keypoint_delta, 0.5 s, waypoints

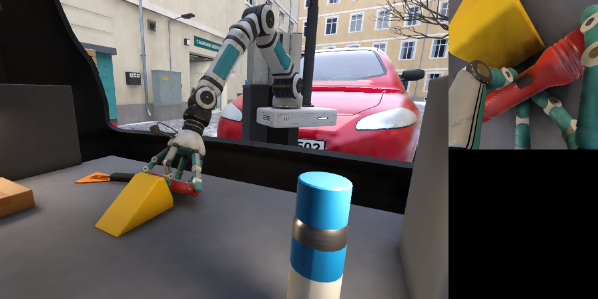R -130 237 602, -26 84 -47, 41 54 73, 25, tips 0 -24 146, 93 -30 143, 10 15 145, -12 15 145, -95 -31 143. Camera 277, 0 23 97, 100 0 0

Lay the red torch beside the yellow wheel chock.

R499515498506508510494492488t500514493i496501502m498485493r505487493l495498496
